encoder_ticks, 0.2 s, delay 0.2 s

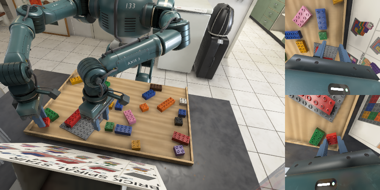R joints 92 10 -106 45 -77 80 -88, 617 -114 60, 0 1 -100, 85 53 1, 31. L joints 100 15 -109 60 106 -81 -58, 585 111 101, 0 1 -100, 99 -17 0, 41. Torso joints 254. Base. Camera 872 296 549, -71 -13 -69, -25 96 8
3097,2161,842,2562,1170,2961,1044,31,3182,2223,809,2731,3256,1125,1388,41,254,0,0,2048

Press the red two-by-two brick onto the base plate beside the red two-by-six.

3170,2297,804,2896,1166,2920,1227,18,3182,2222,809,2730,3256,1124,1387,41,253,0,0,2048
